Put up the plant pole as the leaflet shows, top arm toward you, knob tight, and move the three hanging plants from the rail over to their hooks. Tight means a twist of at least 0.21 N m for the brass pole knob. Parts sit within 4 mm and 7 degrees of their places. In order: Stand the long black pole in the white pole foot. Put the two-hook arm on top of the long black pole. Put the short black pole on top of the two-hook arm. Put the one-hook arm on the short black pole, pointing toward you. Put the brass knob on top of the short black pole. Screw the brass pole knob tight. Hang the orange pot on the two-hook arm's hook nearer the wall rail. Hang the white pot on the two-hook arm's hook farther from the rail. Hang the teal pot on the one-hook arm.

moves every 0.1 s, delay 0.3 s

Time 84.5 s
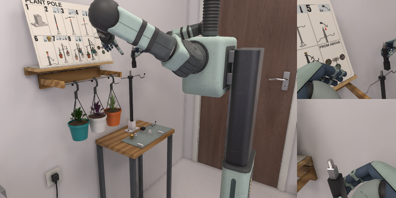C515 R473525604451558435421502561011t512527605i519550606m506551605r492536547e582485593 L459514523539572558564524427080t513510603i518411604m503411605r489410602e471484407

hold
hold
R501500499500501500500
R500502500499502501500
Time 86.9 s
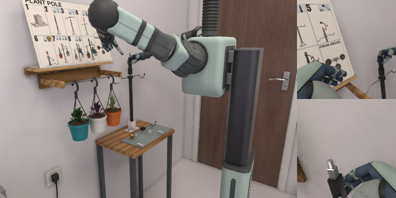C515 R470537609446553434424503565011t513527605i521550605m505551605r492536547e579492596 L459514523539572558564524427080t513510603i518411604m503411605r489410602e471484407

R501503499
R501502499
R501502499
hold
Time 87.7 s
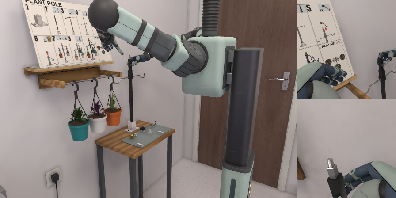C515 R470539608446553434424502565011t514527605i521550605m505551605r492536547e578493597 L459514523539572558564524427080t513510603i518411604m503411605r489410602e471484407

Rt500503500i499498500m500499500
Rt500499500i500501500m500501500
R502501499
R502500500t500500499i500501499m500501499
R503498501t500499500m500501500
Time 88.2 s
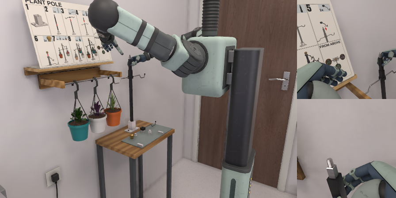C515 R470539609446553434424502565013t514526605i521551606m505552605r492536547e579493597 L459514523539572558564524427080t513510603i518411604m503411605r489410602e471484407

R506494505t500497500i500504500m500504500
R512489510t499493500i500509500m500507501r500499503
R522487510501500500500t499491499i499511500m500510500r500499504
R531489505502499499500t499489500i499511500m500512500r500499504
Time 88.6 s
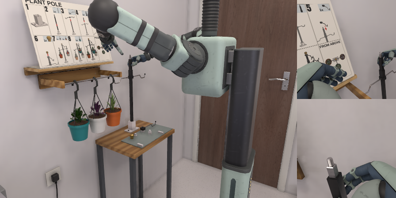C515 R471539610446553434424503565016t514524605i521553605m505554605r492536547e579493597 L459514523539572558564524427080t513510603i518411604m503411605r489410602e471484407

R536499489504499498500t500490500i499510500m500511500r500499505
R537511476505498497500t500493500m500507500r500499504e537502498
R533526472506498496500m500502500r500499504
R526537477506498495500
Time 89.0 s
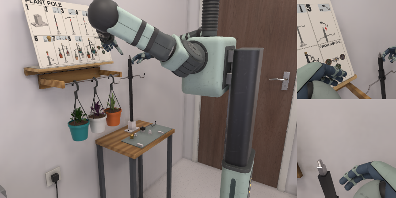C515 R482536611447555436424502564040t513513605i520565605m505567605r492535551e590491596 L459514523539572558564524427080t513510603i518411604m503411605r489410602e471484407

R516545485507498494500
R509549492507498495500
R506552496506498495500
R505552497506498496500
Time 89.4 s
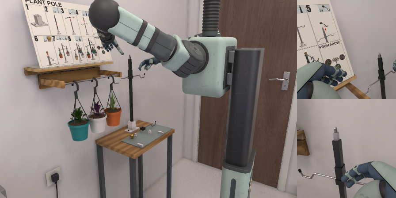C515 R493550603452564440422501563047t513510604i520569605m505569605r492534555e600495596 L459513523539572558564524427080t513510603i518411604m503411605r489410602e471485407

R504551497506498496500
R504551497505498497500
R502552498503499498500
R501552500502500499500
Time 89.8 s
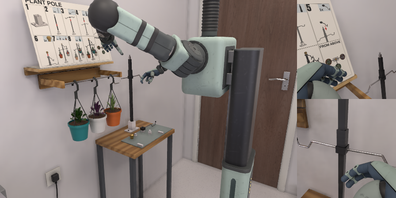C515 R495572602459572445420501560047t513510604i520569605m505569605r492534555e593499599 L459514523539572558564524427080t513510603i518411604m503411605r489410602e471485407

R500552500
R500552500501500500500
R500553501
R500552501
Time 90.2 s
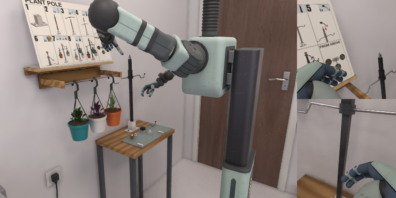C515 R495594602461575446420501559047t513510604i520569605m505569605r492534555e582509600 L459514523539572558564524427080t513510603i518411604m503411605r489410602e471485407

R500552500
R500552500
R500548500
R500542500
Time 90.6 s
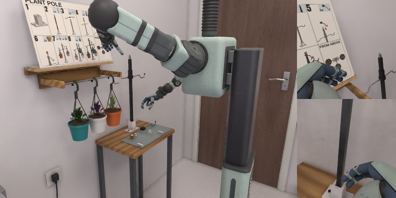C515 R495617603461575447419500559047t513510604i520569605m505569605r492534555e572526599 L459514523539572558564524427080t513510603i518411604m503411605r489410602e471485407

R500533500
R501524500
R501513500
hold
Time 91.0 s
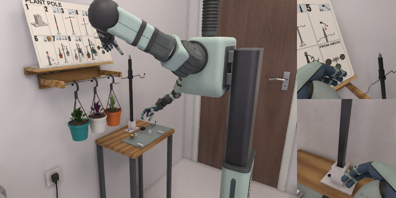C515 R494635603461575446419501559047t513510604i520569605m505569605r492534555e567544593 L459514523539572558564524427080t513510603i518411604m503411605r489410602e471485407

hold
hold
hold
R497505495t500503500i500498500m500498500
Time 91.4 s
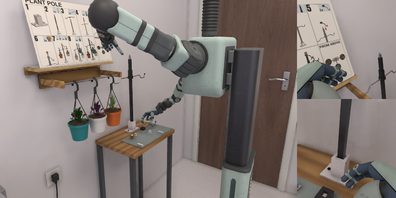C515 R494638603461575447420500559047t513510604i520569605m505569605r492534555e566548591 L459514523539572558564524427080t513510603i518411604m503411605r489410602e471485407

R493510490t500506500i500495500m500495500
R491513487
R492513489t500505500i500495500m500495500
R493512490t500504500i500495500m500495500
R495508491t500504500i500495500m500495500
